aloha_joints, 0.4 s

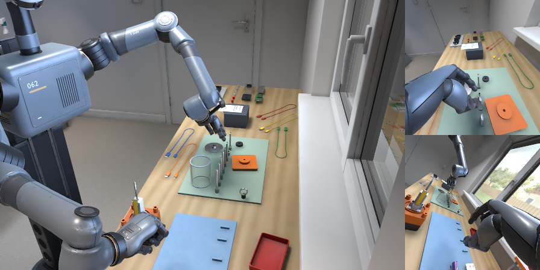R joints 64 35 -29 32 117 -86 -86, 694 -183 178, 4 49 -87, 8 86 50, 18, tips 17 23 123, 26 70 125, 6 44 75, -13 40 67. L joints 99 71 -125 94 -104 79 2, 526 415 123, 43 23 -87, 62 -78 10, 7, tips 17 -30 124, 25 -63 125, 6 -44 75, -13 -40 67. Torso joints 678. Base. Camera 1133 -595 797, -50 71 -49, 83 56 -3
[1.727, 1.239, -2.177, 1.638, -1.809, 1.378, 0.042, 0.08, 0.017, -0.030, 0.124, 0.025, -0.063, 0.125, 0.006, -0.044, 0.075, -0.013, -0.040, 0.067, 1.120, 0.610, -0.508, 0.553, 2.050, -1.508, -1.504, 0.19, 0.017, 0.023, 0.123, 0.026, 0.070, 0.125, 0.006, 0.044, 0.075, -0.013, 0.040, 0.067, 0.678, 0.000, 0.000, 0.000]

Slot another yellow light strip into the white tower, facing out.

[1.654, 1.186, -2.167, 1.553, -1.810, 1.323, 0.036, 0.08, 0.017, -0.029, 0.124, 0.025, -0.063, 0.125, 0.006, -0.044, 0.075, -0.013, -0.040, 0.066, 1.115, 0.614, -0.509, 0.564, 2.052, -1.506, -1.500, 0.19, 0.017, 0.023, 0.123, 0.026, 0.070, 0.125, 0.006, 0.044, 0.076, -0.013, 0.040, 0.067, 0.678, 0.000, 0.000, 0.000]
